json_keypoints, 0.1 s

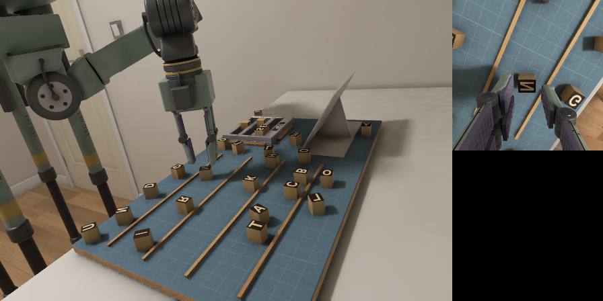R 622 -48 75, 0 0 -100, -96 -27 0, 30. Base. Camera 893 -506 295, -40 83 -39, 92 36 -16
{"arm": {"points": [622.4, -48.3, 194.7, 646.6, -41.4, 74.7, 598.2, -54.9, 74.7]}, "base": [0.0, 0.0, 0.000]}

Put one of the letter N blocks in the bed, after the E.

{"arm": {"points": [623.2, -47.6, 186.7, 647.4, -40.7, 66.7, 598.9, -54.2, 66.7]}}
